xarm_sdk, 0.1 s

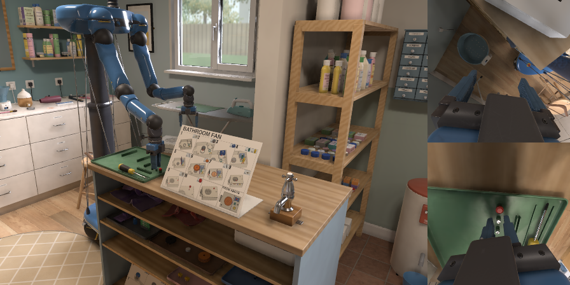R 526 -522 34, 0 0 -100, -11 -99 0, 23. L 500 54 104, 0 -1 -100, -99 -17 0, 94. Base. Camera 1185 -1917 639, -24 92 -30, 97 26 2
right.set_servo_cartesian([526.1, -521.9, 34.3, 180.0, -0.2, -6.5])
right.set_gripper_position(208)
left.set_servo_cartesian([499.5, 54.1, 103.9, -179.9, -0.3, -80.2])
left.set_gripper_position(850)
base.move(0.0, 0.0, 0.0)

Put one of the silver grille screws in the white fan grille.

right.set_servo_cartesian([526.3, -522.0, 34.9, 180.0, -0.2, -7.0])
right.set_gripper_position(0)
left.set_servo_cartesian([499.4, 54.3, 104.0, -179.9, -0.3, -80.2])
base.move(0.0, -0.2, 0.0)
